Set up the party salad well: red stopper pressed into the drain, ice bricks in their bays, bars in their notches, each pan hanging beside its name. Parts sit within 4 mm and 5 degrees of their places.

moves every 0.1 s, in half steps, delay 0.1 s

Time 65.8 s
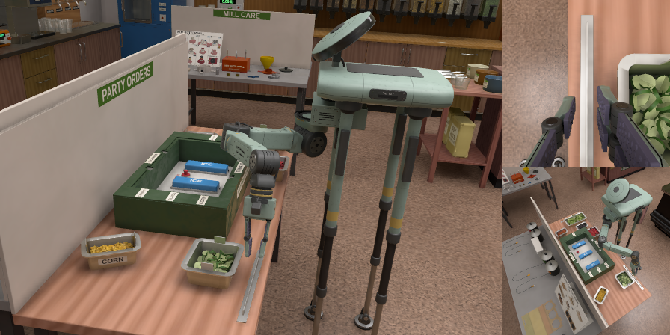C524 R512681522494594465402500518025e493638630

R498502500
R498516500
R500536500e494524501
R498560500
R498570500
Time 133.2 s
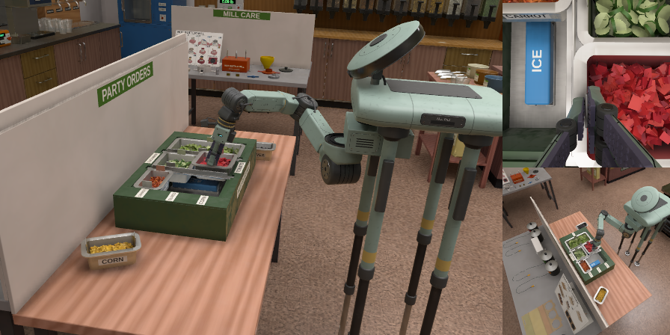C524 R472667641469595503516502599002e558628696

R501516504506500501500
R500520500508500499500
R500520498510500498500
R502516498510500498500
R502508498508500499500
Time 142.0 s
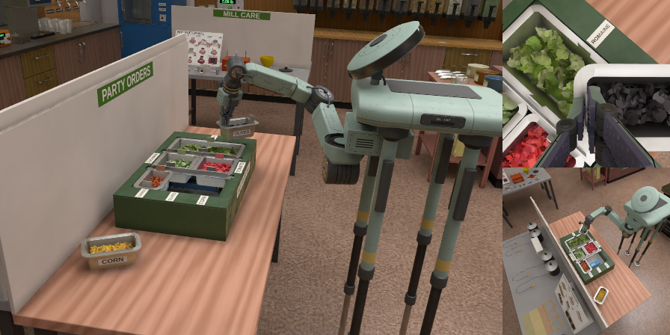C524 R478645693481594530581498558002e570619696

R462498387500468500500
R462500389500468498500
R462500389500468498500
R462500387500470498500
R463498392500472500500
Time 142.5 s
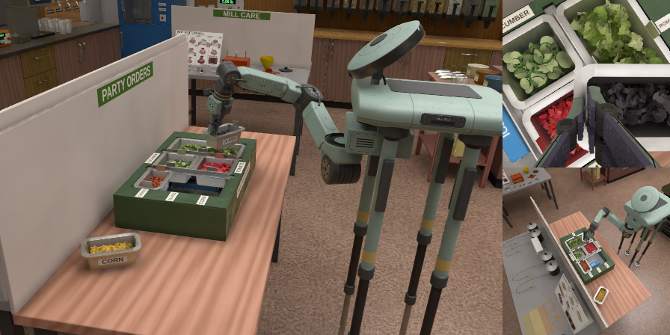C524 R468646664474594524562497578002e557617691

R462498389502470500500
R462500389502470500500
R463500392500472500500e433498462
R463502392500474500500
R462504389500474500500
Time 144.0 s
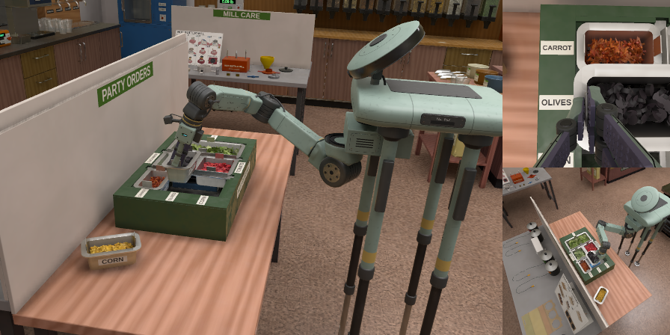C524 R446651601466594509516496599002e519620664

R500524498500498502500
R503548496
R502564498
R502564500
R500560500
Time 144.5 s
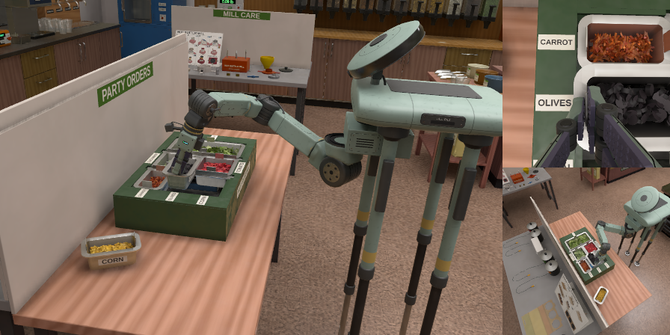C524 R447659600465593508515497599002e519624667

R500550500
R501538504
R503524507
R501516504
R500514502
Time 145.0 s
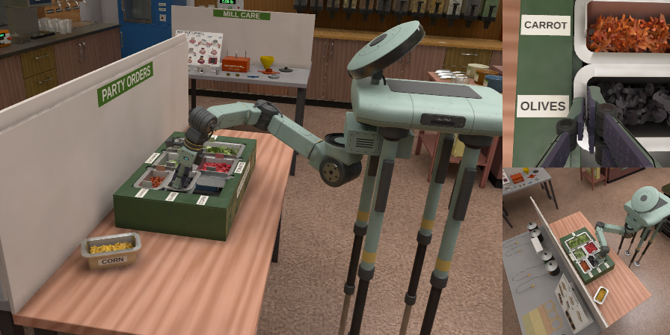C524 R447671601465593508515497599002e519630670

hold
hold
R502498500
hold
R500500500500500500510
R500500500500500500503
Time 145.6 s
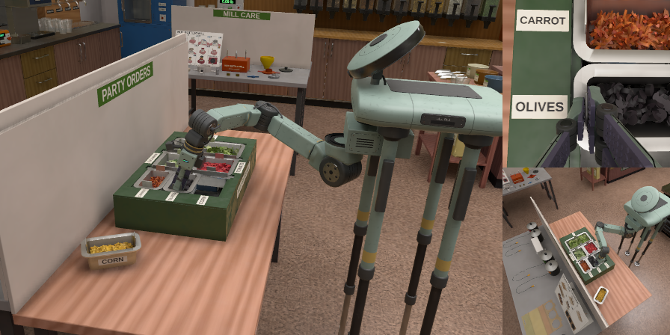C524 R447673601465593508515497599003e519630670

hold
hold
hold
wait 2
R500482500
R500462500
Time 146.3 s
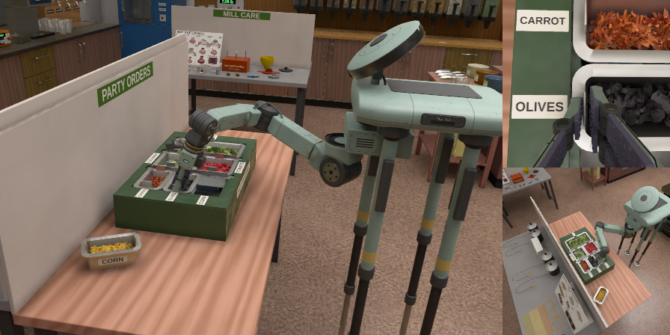C524 R447673601465593508515497599008e519630670

R500434500
R500420500
R500430500
R500450498
R500478500
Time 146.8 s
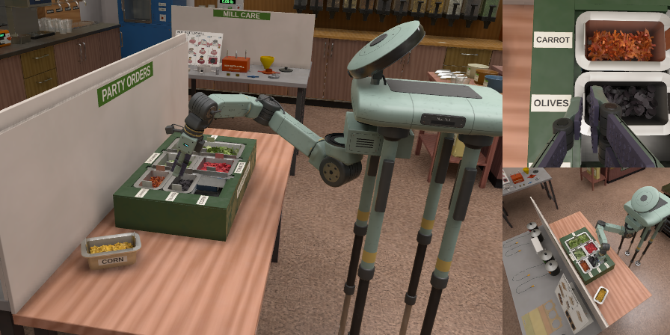C524 R447657601465593508515497599008e520622667

R500492500
hold
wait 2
B501501500
B501505500
B502509500
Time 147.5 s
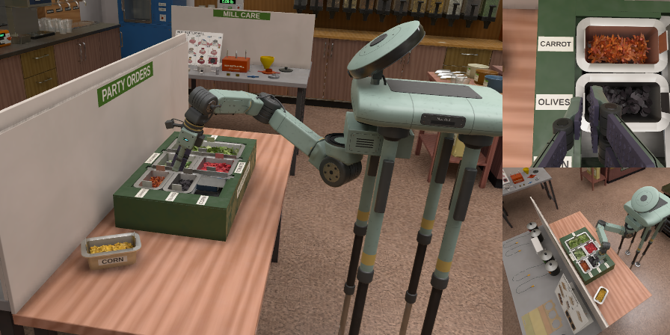C524 R447655601465593508515497599008e519622666

B503513500
B504516500
B505520500
B506523500
B507527500
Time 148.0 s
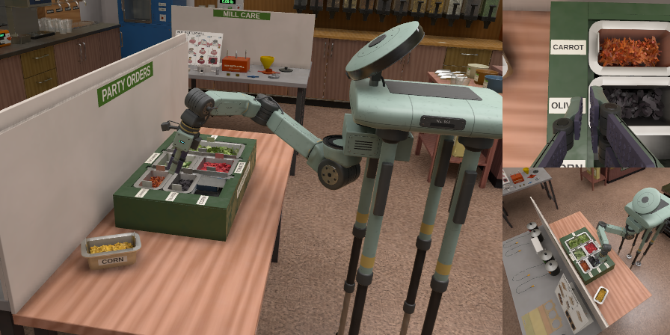C524 R444655594465593508515497599008e516622658

B507529500
B508533500
B508535500
B509538500
B510540500
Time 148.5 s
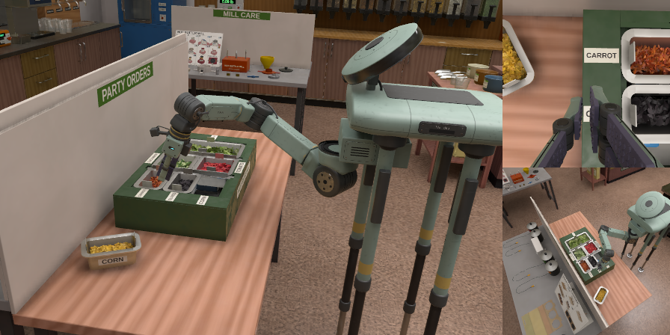C524 R437655578465593508515497599008e509622641

B511541500
B511543500
B511545500
R500500500 B511547500
B512548500
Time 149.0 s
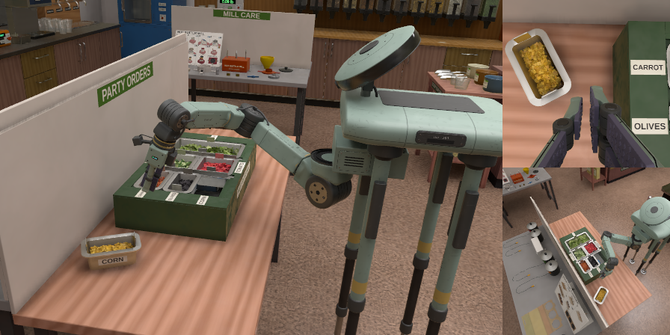C524 R429655557465593508515497599008e501622620

B512548500
B512548500
B511547500
B511547500
B512546500
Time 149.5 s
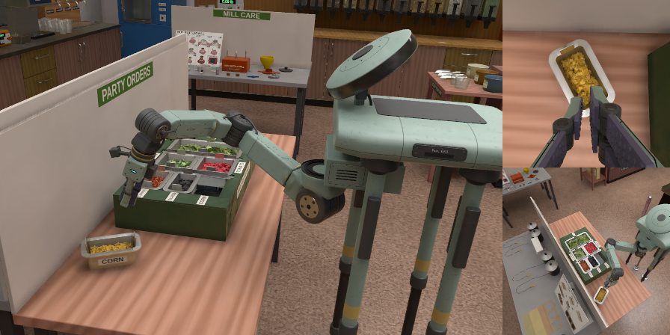C524 R420655536465593508515497599008e493622601

B512545500
B511544500
B510544500
B510542501
B510540500
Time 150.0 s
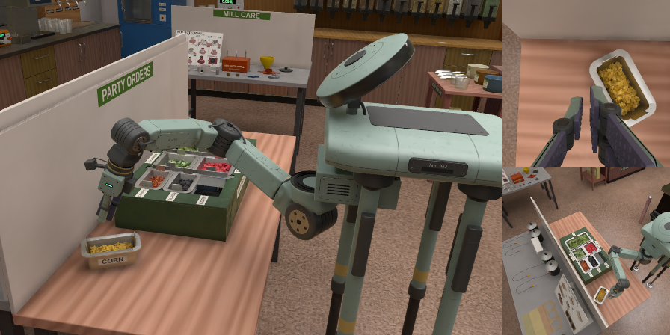C524 R410655512465593508515497599008e482622575

B509537500
B508535500
B508532500
B507528500
B507525500
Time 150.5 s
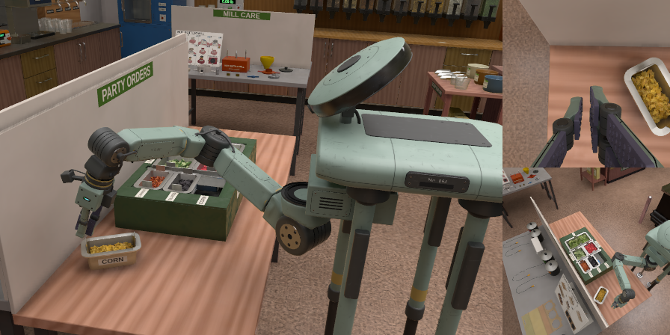C524 R403655496465593508515497599008e476622562

B506522500
B505519500
B503515500
B502511500
B502508500
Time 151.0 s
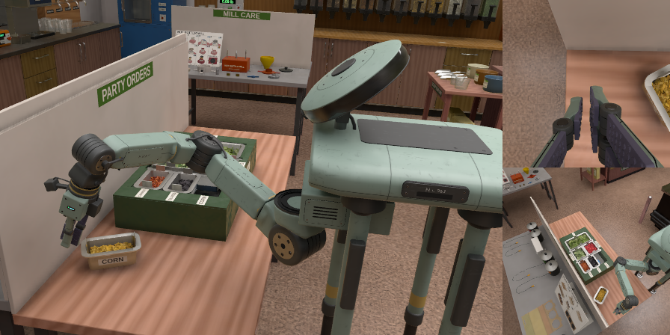C524 R399655486465593508515497599008e472622551

hold
hold
hold
hold
hold
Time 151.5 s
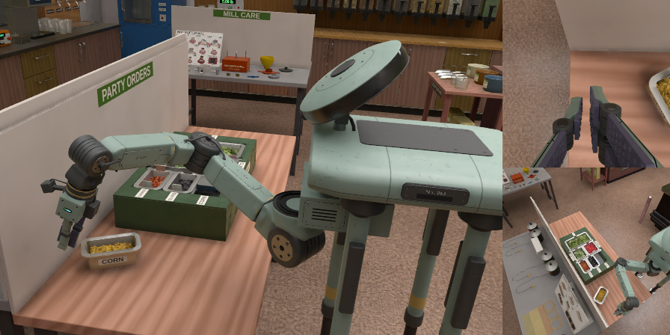C524 R398655484465593508515497599008e471622549

R498504516500508500506
R495506534500516500500
R492508551500528500500
R489510559498534500500
R491512563498538500500
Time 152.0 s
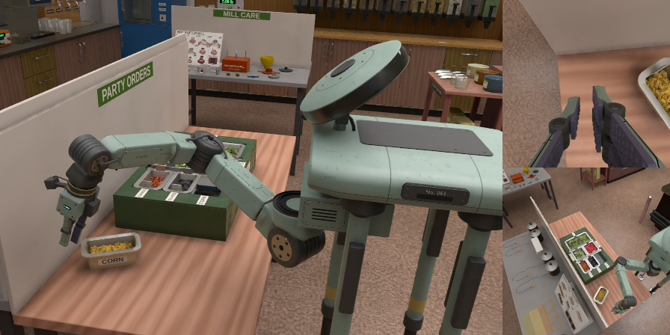C524 R397656493467593513532498595014e473621552

R491512563498538500500
R491510559500538500500
R492510557500538500500
R492512555500540500500
R492512555498540500500
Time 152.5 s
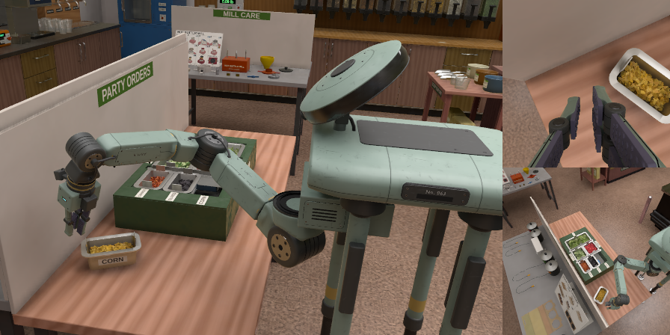C524 R395659507473594522559499581014e475621554

R492514557498540500500
R492514557498538500500
R492516557500538500500
R492516557500538500500
R491520559500538500500
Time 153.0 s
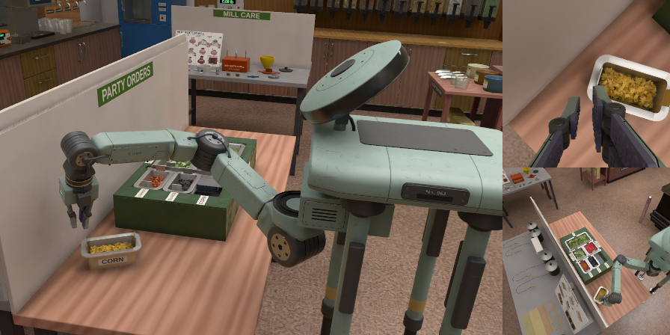C524 R392663523483594529585500553014e476622556

R492522555500534500500
R492524541500528500500
R494522527500520502500
R498514514500510502500
hold
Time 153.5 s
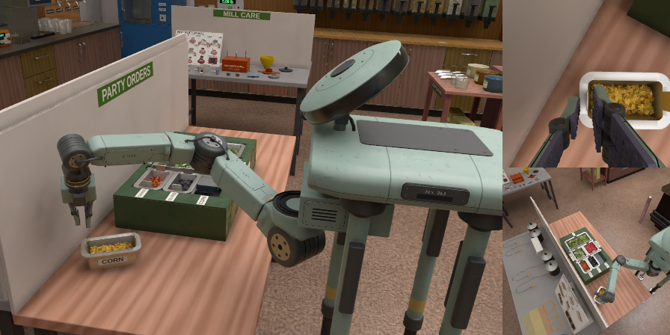C524 R391669533489594531595500533014e476624557

hold
hold
R500518498
R500538500
R500560500e494534511
R500570500
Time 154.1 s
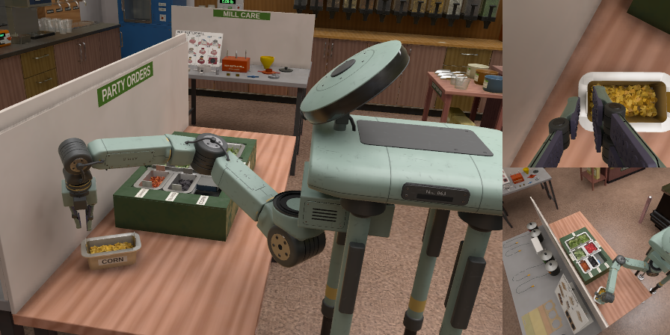C524 R391674533489594532595500533014e476628558

R500566500
R500554500
R500538500
R500528500
hold
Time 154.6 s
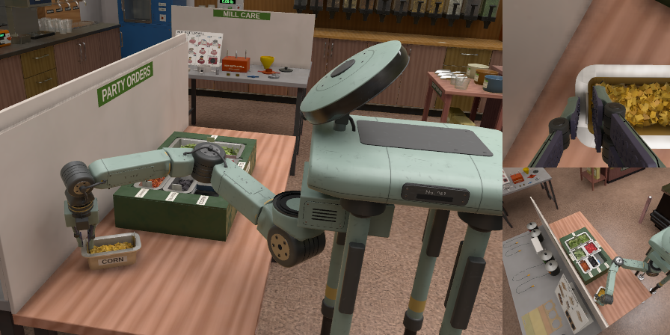C524 R391688533489594532594500533014e475634560

hold
R500506500500500498486
hold
hold
hold
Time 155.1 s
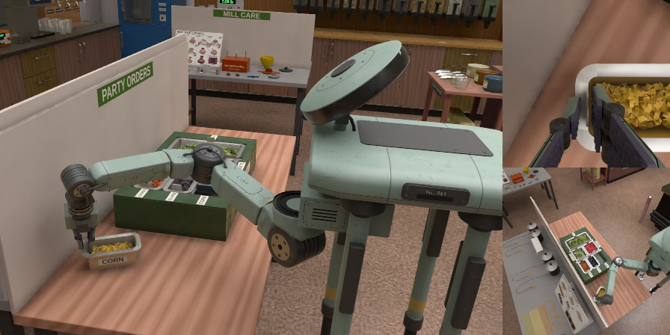C524 R391688533489594532595500533010e475634560

hold
hold
hold
hold
hold
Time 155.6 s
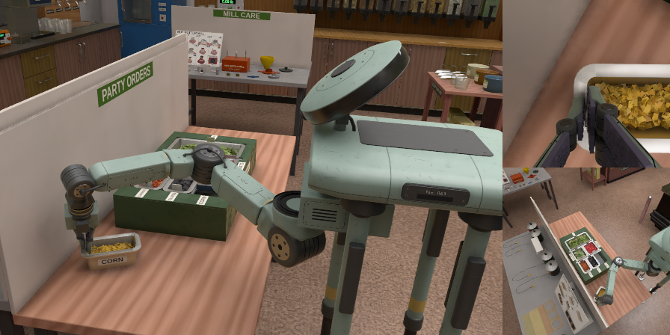C524 R391688533489594532595500533002e475634560

hold
R500488500
R502468502
R505438505500496500500
R511418508500492500500
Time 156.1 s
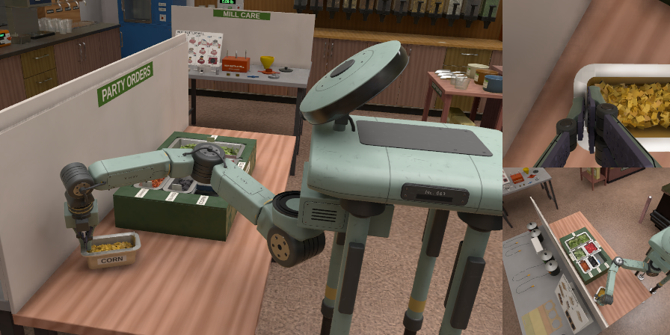C524 R391686533489594532594500533002e475633560

R518404513500486498500
R529398522500478498500
R541400534502474498500
R554410542502472498500
R565424550501470496500
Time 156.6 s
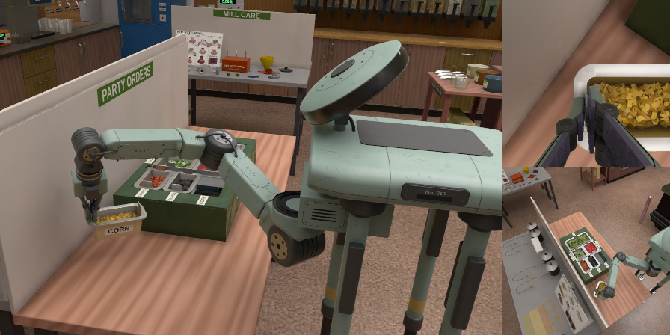C524 R398660539484594530588500548002e487620564

R572436557500470498500
R578452562500470498500e588502549
R583464567502468498500
R587476569503468496500
R589484570503468496500
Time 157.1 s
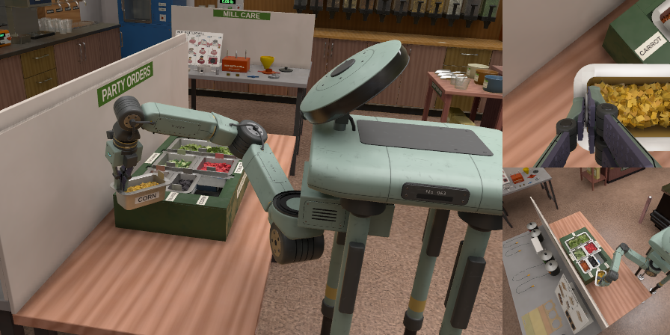C524 R418647554476594525571499571002e512621577

R587492569501468496500
R587496569501468496500
R589500570500468498500e611520516
R589500570502468498500e612518508
R589500570502470498500e609514500
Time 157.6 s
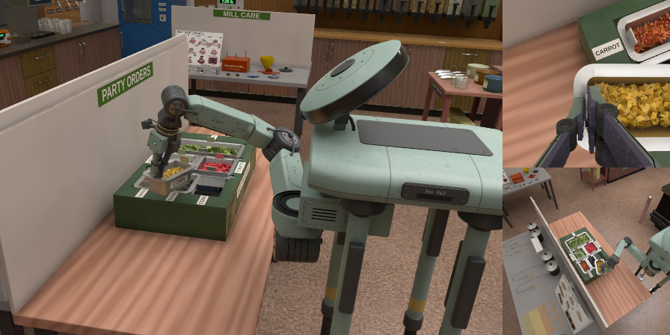C524 R438646570472594518550498587002e533627583

R589502570503470496500e604514493
R589504570502472498500e596520490
R587506567502472498500e594514481
R580510562502476498500e580514481
R569512555502482498500e561518485
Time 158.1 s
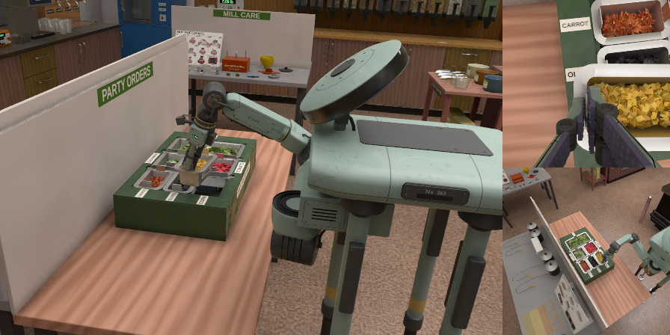C524 R463647589468594510523497597002e564633580

R549514538502488498500e539528494
R535516525e525522496
R516512513502498498500e512512498
Re504502499
hold
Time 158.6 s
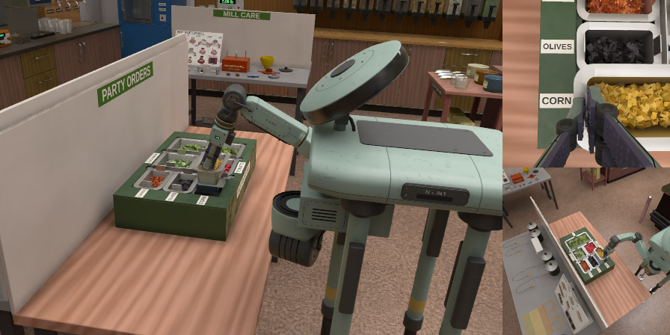C524 R472651597467594508516497599002e570637579

hold
R498524498
R499550496
R501566496500500500500
R502562498
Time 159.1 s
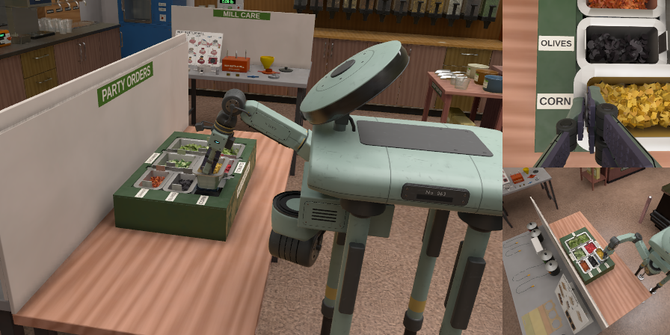C524 R472656596468594509516496599002e571640579

R500558500
R500550500
R502538502
R501524504
R501516504
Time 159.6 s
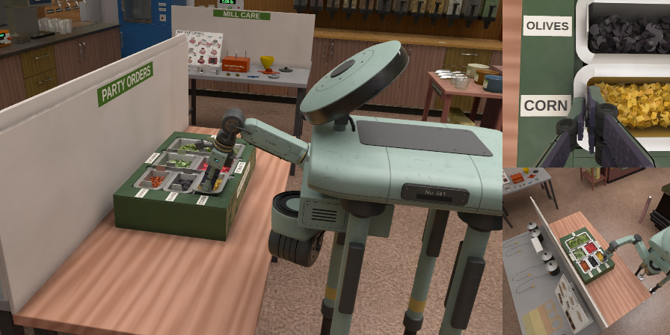C524 R472671596468594508516497599002e574649579

R502514502
hold
R500502500
hold
hold
R500500500500500500510
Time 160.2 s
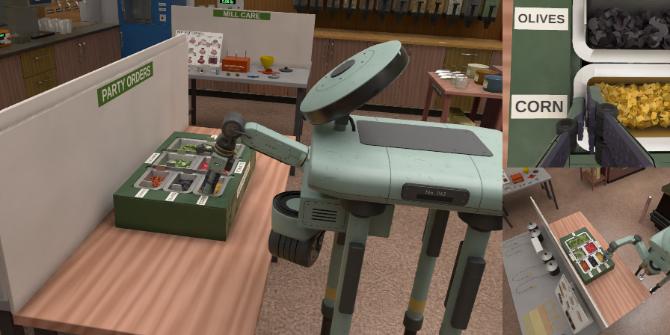C524 R472673597468594508516497599002e574650579

R500500500500500500503
hold
hold
hold
hold
hold
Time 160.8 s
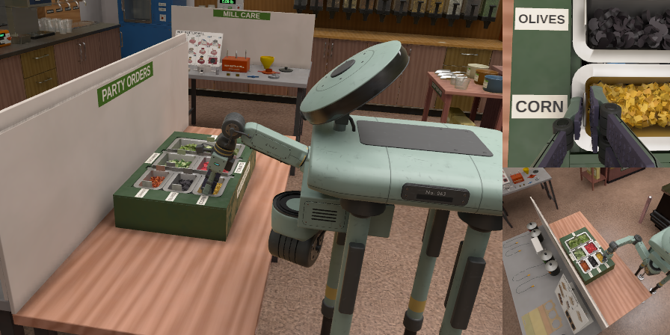C524 R472673597468594508516497599008e574650579

R500486500
R500468500500500500540
R500440500500500500540
R504422499500500500540
R519416497500500500540
R535420493500500500540
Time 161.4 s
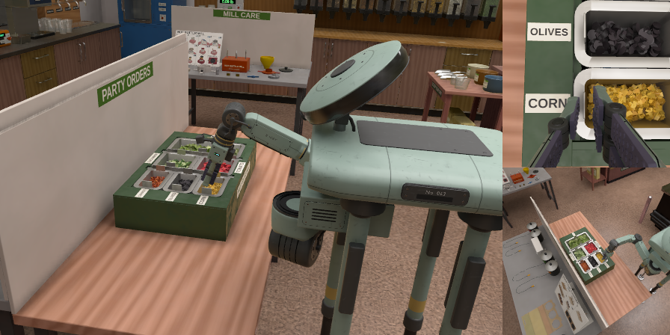C524 R473662597468594508516497599019e573644579

R558436492500500500533e545450466
R570452490e559456458
R564466489
R550478493
R525492498
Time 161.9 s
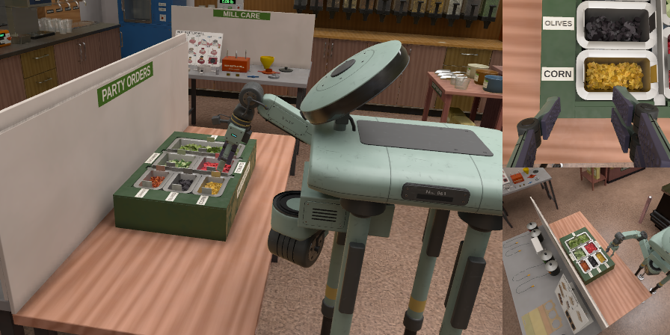C524 R486647595467594508516497599061e582634572

hold
hold
hold
hold
hold
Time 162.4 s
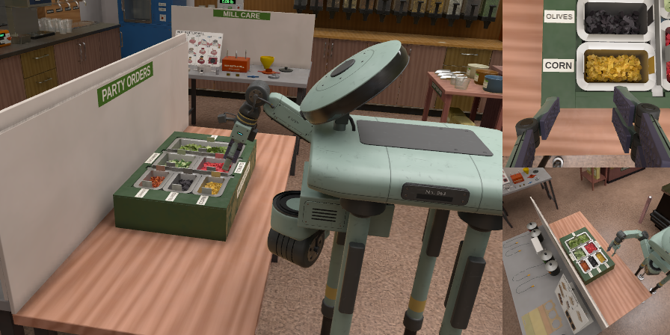C524 R490646594468594508516497599060e584635571

hold
hold
hold
hold
hold
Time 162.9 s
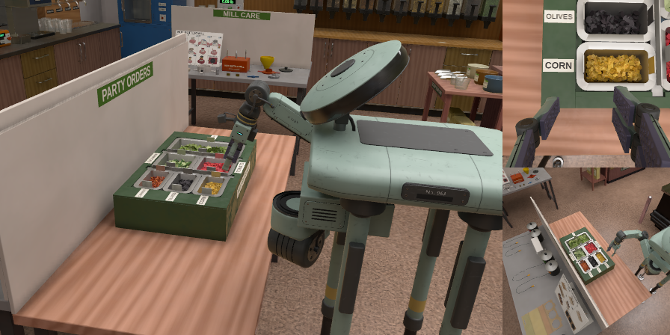C524 R489646594468594508516497599060e584635571

hold
hold
hold
hold
hold
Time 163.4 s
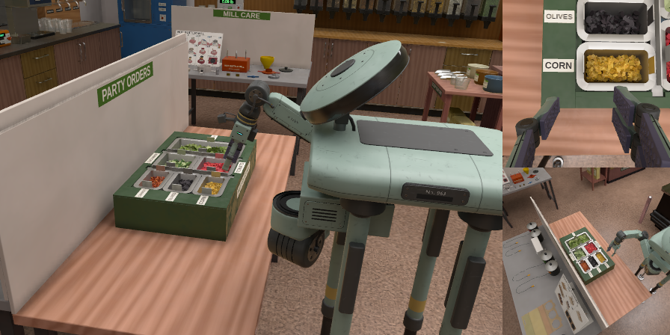C524 R489646594468594508516497599060e584635571

done
